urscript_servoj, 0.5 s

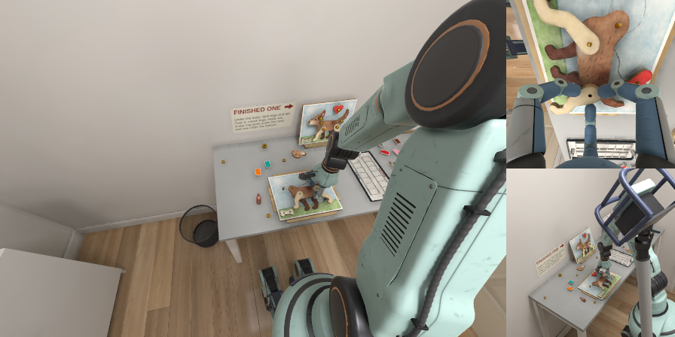R joints 20 16 128 7 27 5, 324 -125 52, 0 0 -100, 86 -51 0, 29, tips 0 -24 133, 18 9 132, -19 11 133. Torso joints 228. Base. Camera 46 195 665, 57 -12 -81, -21 -98 0
servoj([0.3447, 0.2736, 2.2414, 0.1236, 0.4730, 0.0870])
rq_move(204)
set_thumb([0.000, -0.024, 0.133])
set_index([0.018, 0.009, 0.132])
set_middle([-0.019, 0.011, 0.133])
set_torso([0.228])
set_base([0.000, 0.000, 0.0000])

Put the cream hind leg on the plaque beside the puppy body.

servoj([0.3425, 0.3028, 2.2440, 0.1318, 0.4409, 0.0776])
rq_move(230)
set_thumb([0.000, -0.021, 0.132])
set_index([0.017, 0.008, 0.132])
set_middle([-0.017, 0.007, 0.131])
set_base([0.000, 0.000, 0.0001])
